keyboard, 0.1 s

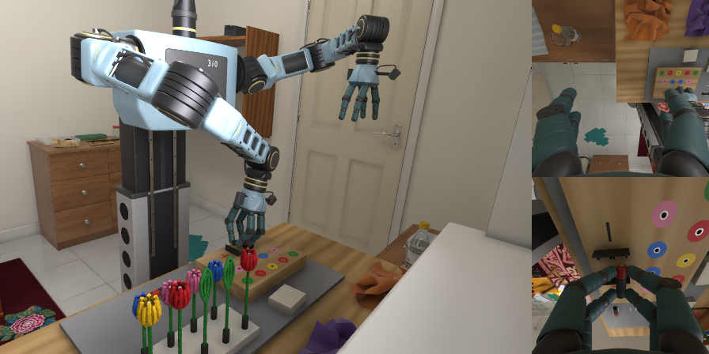R -38 385 764, -19 96 -20, 72 0 -69, 9, tips 18 -11 131, 19 14 131, -19 13 131, -19 -12 131. L 265 59 918, 0 100 0, -65 0 -76, 112, tips 19 66 131, 19 -66 131, -19 -66 131, -19 66 131. Base. Camera 465, 2 27 96, 100 -7 0

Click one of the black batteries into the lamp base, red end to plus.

R> d1 e9 x9
